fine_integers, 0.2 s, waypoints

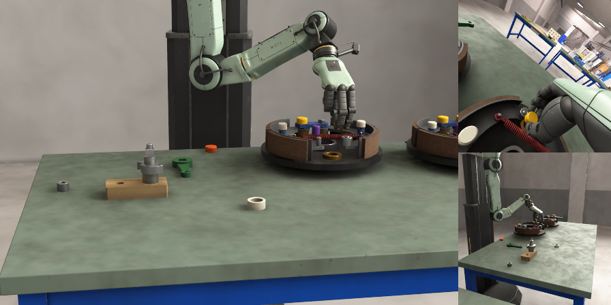R 291 366 950, 2 0 -100, 97 24 2, 20, tips 20 37 149, 31 77 149, 8 76 149, -13 51 68. Base. Camera 2111 190 1349, -96 -6 -26, -6 100 0
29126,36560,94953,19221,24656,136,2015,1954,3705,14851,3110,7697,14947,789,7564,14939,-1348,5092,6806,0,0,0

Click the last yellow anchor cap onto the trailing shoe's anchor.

18141,34894,96279,18235,25556,-31,568,2255,6622,13786,2873,6279,14472,738,6186,14382,-1346,5096,6799,-20,-1,8
